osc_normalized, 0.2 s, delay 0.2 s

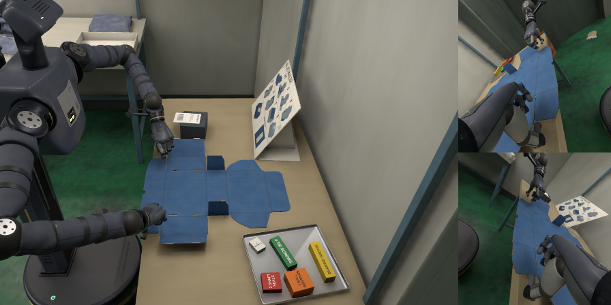R 389 -252 803, 6 16 -99, 32 93 17, 29, tips 16 16 107, 16 78 107, 6 44 74, -10 40 66, -21 40 60. L 383 113 804, 6 -16 -99, -35 92 -17, 29, tips 16 -16 107, 16 -78 107, 6 -43 74, -10 -41 66, -21 -39 60. Base. Camera 574 -1066 1780, 6 78 -63, 100 -4 4

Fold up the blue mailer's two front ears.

[0.005, 0.037, -0.030, 0.000, 0.000, 0.000, 0.39, 0.000, 0.000, 0.000, 0.000, 0.000, 0.000, 0.000, 0.000, 0.000, 0.000, 0.000, 0.000, 0.000, 0.000, 0.000, 0.000, -0.036, -0.033, 0.000, 0.000, 0.000, 0.38, 0.000, 0.000, 0.000, 0.000, 0.000, 0.000, 0.000, 0.000, 0.000, 0.000, 0.000, 0.000, 0.000, 0.000, 0.000, 0.000, 0.000, 0.000]
